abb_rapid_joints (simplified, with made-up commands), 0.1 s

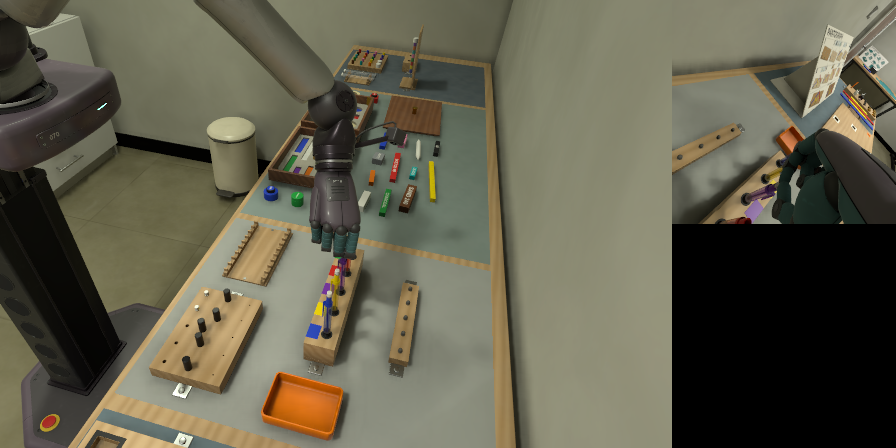R joints -4 58 6 76 123 -51 -64, 659 -29 150, 0 0 -100, 35 -94 0, 0, tips 17 39 106, 20 51 107, 6 44 69, -10 41 61, -22 40 55. Torso joints 824. Base. Camera 752 -544 649, -16 75 -64, 97 25 5
MoveAbsJ [-4.0,58.4,5.6,76.4,123.3,-51.3,-64.3], v10, fine, tool0;
g_MoveTo 0.0;
Set_thumb [17.4,39.3,106.1];
Set_index [19.9,50.8,107.2];
Set_middle [6.3,43.8,68.7];
Set_ring [-9.5,41.4,60.9];
Set_little [-21.6,40.2,54.7];
Set_torso [823.7];
Set_base [0.0,0.0,0.0];

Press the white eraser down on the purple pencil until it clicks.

MoveAbsJ [-4.3,60.4,5.3,75.8,122.5,-50.3,-63.0], v80, fine, tool0;
Set_thumb [17.4,43.3,104.1];
Set_index [19.9,46.8,105.2];
Set_middle [6.2,43.8,69.1];
Set_ring [-9.6,40.8,61.5];
Set_little [-21.4,40.2,54.6];
Set_base [0.0,-0.1,0.0];
